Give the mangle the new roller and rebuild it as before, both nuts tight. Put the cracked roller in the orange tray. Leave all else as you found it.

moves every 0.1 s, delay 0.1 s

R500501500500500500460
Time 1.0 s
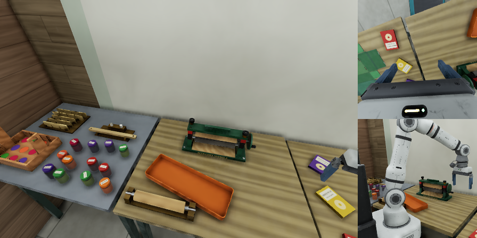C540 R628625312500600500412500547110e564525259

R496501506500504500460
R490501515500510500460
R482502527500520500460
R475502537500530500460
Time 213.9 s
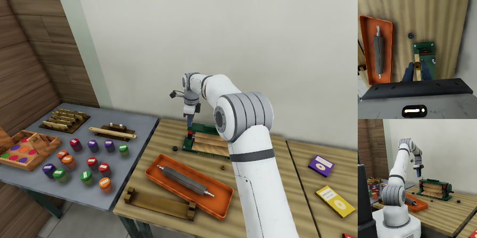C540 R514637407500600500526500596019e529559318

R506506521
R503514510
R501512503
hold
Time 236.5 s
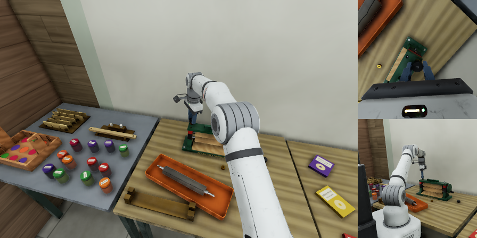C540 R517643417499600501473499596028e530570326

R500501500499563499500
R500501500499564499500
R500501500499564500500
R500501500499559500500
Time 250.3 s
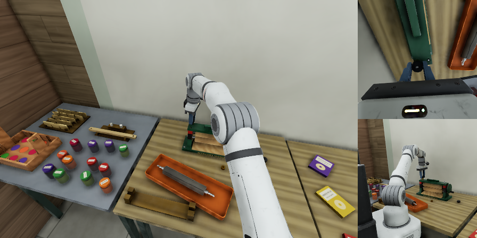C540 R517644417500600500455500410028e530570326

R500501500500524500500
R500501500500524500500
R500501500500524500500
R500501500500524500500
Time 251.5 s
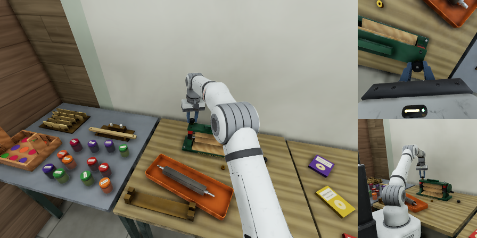C540 R517644417500600500400500493028e530570326

R500501500500522500500
R500501500500515500500
R500501500500511500500
R500501500500497500500
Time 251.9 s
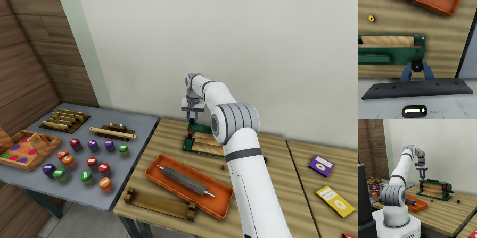C540 R517644417500600500402500518028e530570326

hold
hold
hold
hold
R500501500500499500513
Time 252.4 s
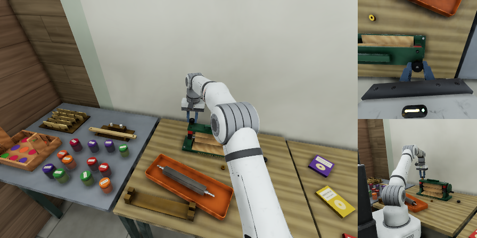C540 R517644417500600500401500515028e530570326

hold
hold
hold
hold
hold
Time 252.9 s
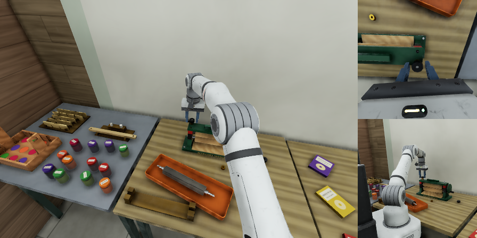C540 R517644417500600500401500514041e530570326

R500497499
R500487499
R502478498500502500500
R507474492500508500500
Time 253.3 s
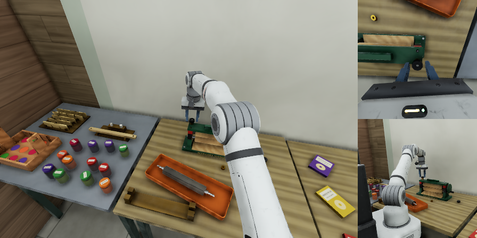C540 R517640417500600500401500514041e530569326

R515478484500515500500
R525490472500522500500
R531504464500527500500
R535515461500532500500
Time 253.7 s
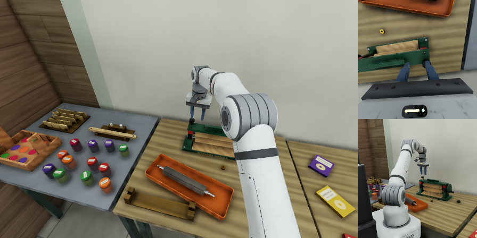C540 R525634409500600500407500538041e533560319

R535520461500535500500
R534524461499537500500
R532527462499538500500
R531530464499539499500
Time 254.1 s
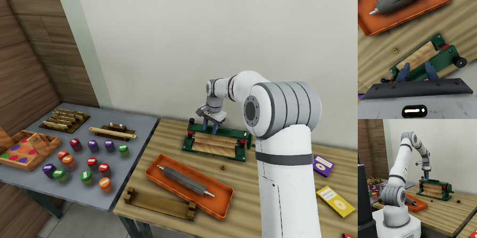C540 R538642392499600500437499578041e540547308

R530532466500538499500
R528536468500537500500
R526541471500535500500
R521546477499533500500
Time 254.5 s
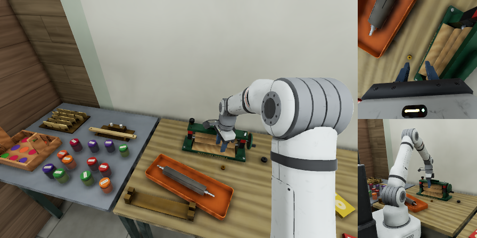C540 R550655378499600500486500599041e545543303

R515546483499528500500
R509542489500521500500
R504533495500514499500
R501522498500507499500
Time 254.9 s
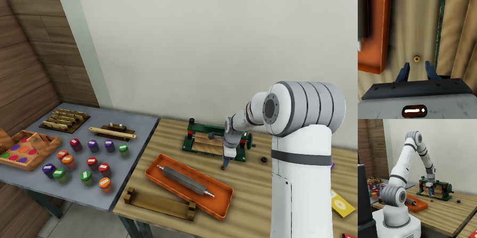C540 R555673372499600500522500598041e549547308

R500513500500502500500
hold
hold
hold
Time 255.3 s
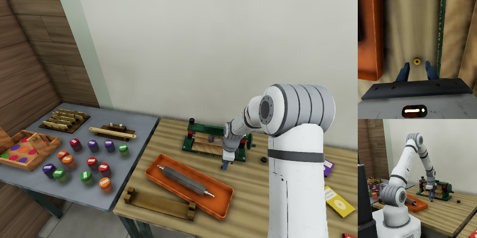C540 R555677372500600500526500597041e549550311

R499509499
R499517499
R499519500
R499513500
R499507500
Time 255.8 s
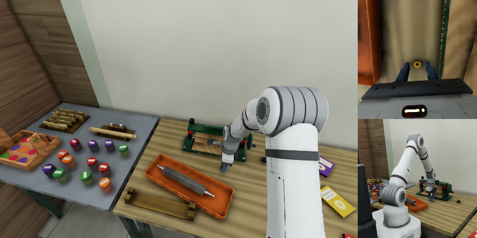C540 R555682371500600500526500597041e549552313

R500503500
hold
hold
R500501500500500500469
